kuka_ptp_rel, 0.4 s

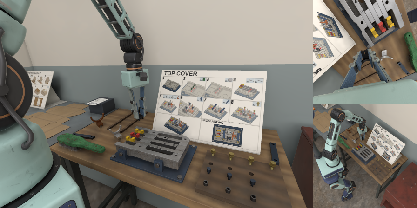R joints -32 30 -13 109 10 41 -71, 459 176 96, 0 0 -100, -100 7 0, 24. Torso joints 383. Base. Camera 53 -311 360, 68 64 -34, 67 -74 -6

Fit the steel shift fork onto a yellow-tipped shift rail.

PTP_REL {A1 8.80, A2 -9.29, A3 -0.43, A4 13.30, A5 -1.58, A6 -4.35, A7 -20.53}
GRIP(11.7)
